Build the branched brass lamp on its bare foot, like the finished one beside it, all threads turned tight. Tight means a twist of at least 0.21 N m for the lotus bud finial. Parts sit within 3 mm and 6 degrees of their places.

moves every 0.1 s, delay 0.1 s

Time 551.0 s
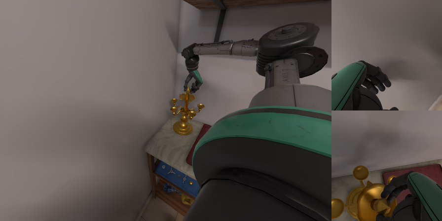C535 R535573408465594499590534525026t515527624i524570625m507568625r490540566l478539559e571511328 L415657232500600494569496427039t515480624i521426625m504426626r488425622l472424609e481598150 E454534

R500499500500501500500t504533486r500500497
R500499500500506500500t504534485i497481494r500500497l501500498
R499499500500512500500t504531487i497483495m499483493r500500497l500500498
R499499499500517500500t503524492i497487497m499486495r500500497l500500498
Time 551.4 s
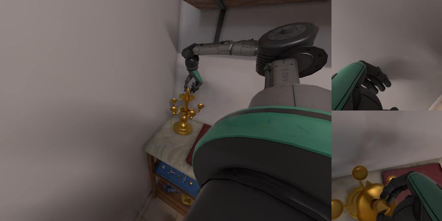C535 R535573408465594500591534522023t515528624i525567625m507565625r490540562l479540556e571511328 L415657232500600494569496427039t515480624i521426625m504426626r488425622l472424609e481598150 E454534

R499499499501520500500t505527490i497485496m499484494r500500497l500500498
R499499498500521500500t507531487i497483494m498482492l500501498
R499500498500521500500t508534485i497481493m498480491r500501498l500501498
R499500498500519500500
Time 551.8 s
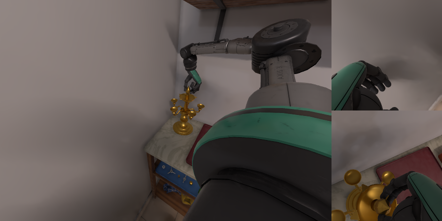C535 R535573408466594510594534497023t512528624i524567626m506565625r491540558l479540553e567510329 L415657232500600494569496427039t515480624i521426625m504426626r488425622l472424609e481598150 E454534

R499499498500516500500r499501498l500501499
R500499499500510500500r499501499l500501499
hold
hold
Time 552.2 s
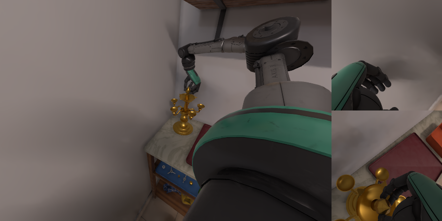C535 R535573408470594517591534476022t512529623i524567625m504564625r490542557l478541551e564509330 L415657232500600494569496427039t515480624i521426625m504426626r488425622l472424609e481598150 E454534

Rt510534485r500501499
hold
R500499499
hold
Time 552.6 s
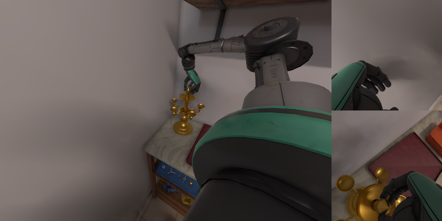C535 R535573408470594518591534476022t512528624i524567625m504564625r490542556l478542551e564509331 L415657232500600494569496427039t515480624i521426625m504426626r488425622l472424609e481598150 E454534

hold
Rt505518494i498490497m501491496
Rt499500500i500499500m500499500
Rt500499500i500501500m500501500
R500499499t500499500i500502500m499501500
Rt501499500i500502500m500502500
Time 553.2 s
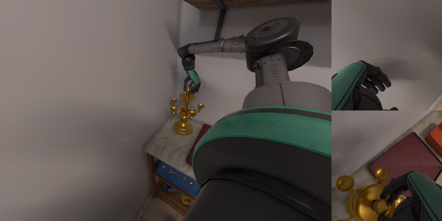C535 R535573408470594518591534476026t512526624i525568626m504565626r490543556l478542551e564509330 L415657232500600494569496427039t515480624i521426625m504426626r488425622l472424609e481598150 E454534

Rt501498500i500502500m500502500
Rt502492500i500507500m501508500r500500503l500500502
Rt502492500i499507500m501509500r500499504l500499503
Ri499504500m501507500r500498507l501497504
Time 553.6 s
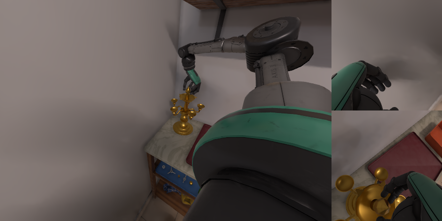C535 R535573408470594518591534475037t514521624i524574626m505571626r490542558l478541552e564509331 L415657232500600494569496427039t515480624i521426625m504426626r488425622l472424609e481598150 E454534

Rm501503500l501498505
Rr500500503l500500503
Rr500500502l500500503
Rr500500502
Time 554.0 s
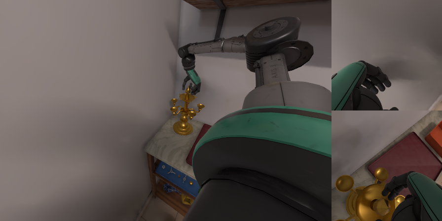C535 R535573408470594518591534475044t514517624i524576626m506576626r490541564l478539558e564509331 L415657232500600494569496427039t515480624i521426625m504426626r488425622l472424609e481598150 E454534

hold
Rr500500501l501500501
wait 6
Rt501505501i500494500m500494500
hold
Ri500494500m500494500
Rt500505500i500494500m500494500
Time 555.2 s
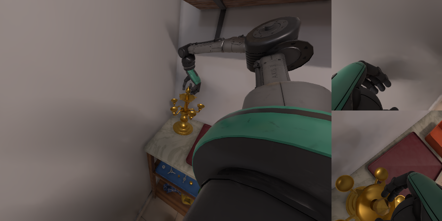C535 R535573408470594518591534475036t515520625i524571626m506572626r490541566l479539559e564509331 L415657232500600494569496427039t515480624i521426625m504426626r488425622l472424609e481598150 E454534

Rt500505500i500494500m500494500
Rt500505500i500499500m500494500
Rm500494499
Rt500509498i499493498m500496498
